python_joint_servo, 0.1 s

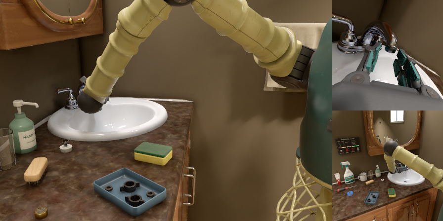R joints 120 2 -43 103 116 51 -45, 519 -784 82, -48 -85 -19, -87 46 17, 44. Torso joints 506. Camera 1003 316 397, -57 -76 -31, -80 60 1
arm.servo_j([2.099, 0.039, -0.749, 1.806, 2.030, 0.883, -0.780])
arm.gripper.move(0.044)
torso.move(0.506)

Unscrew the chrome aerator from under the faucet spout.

arm.servo_j([2.078, -0.058, -0.835, 1.944, 1.776, 0.610, -0.530])
